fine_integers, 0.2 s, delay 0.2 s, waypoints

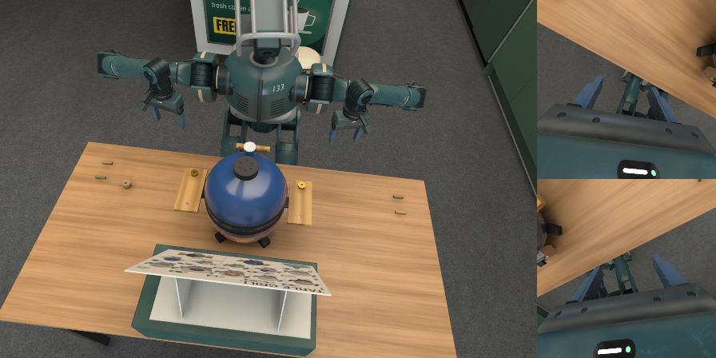R 258 -299 1005, 1 0 -100, -27 -96 -1, 86. L 254 304 1002, 1 0 -100, 26 -97 0, 78. Base. Camera 1043 63 1879, -56 0 -83, -9 99 5
25778,-29927,100511,-31081,4288,-198,8617,25411,30380,100182,-31134,-4138,-188,7824,0,0,0

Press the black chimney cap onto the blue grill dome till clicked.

25412,-30450,100259,-31222,4164,-191,8617,25443,30311,100223,-31128,-4138,-187,7824,-9,-3,3
